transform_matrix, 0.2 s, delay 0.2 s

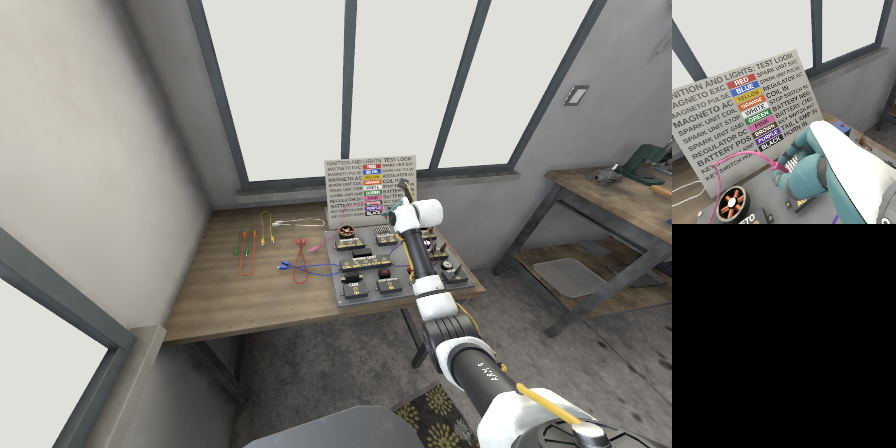R 669 -362 176, 56 46 -69, 62 -78 -2, 0, tips 16 37 124, 16 58 125, 7 45 62, -10 43 56, -22 42 51. Base. Camera 77 -10 666, 74 -20 -64, -25 -97 1
matrix: 0.546 0.623 0.560 0.669 0.418 -0.782 0.463 -0.362 0.726 -0.019 -0.687 0.176; gripper: 0.000; thumb: 0.016 0.037 0.124; index: 0.016 0.058 0.125; middle: 0.007 0.045 0.062; ring: -0.010 0.043 0.056; little: -0.022 0.042 0.051
base: 0.000 0.000 0.000

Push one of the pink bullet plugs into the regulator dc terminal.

matrix: 0.454 0.595 0.664 0.671 0.332 -0.804 0.493 -0.406 0.827 -0.004 -0.562 0.112; thumb: 0.018 0.059 0.115; index: 0.020 0.037 0.115; middle: 0.007 0.045 0.063; little: -0.021 0.042 0.051
